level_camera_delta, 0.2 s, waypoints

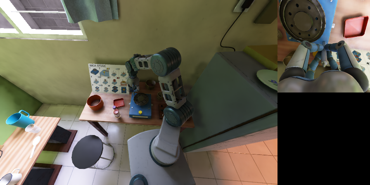R -46 650 533, 0 100 0, -77 0 64, 12, tips 0 -15 155, 16 0 155, 0 16 156, -15 0 155. Base. Head -11 52. Camera 773, 0 79 61, 100 0 0

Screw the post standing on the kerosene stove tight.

R500501500500501500502t500499499i500500499m500500499r500500499 B500500500 E501500
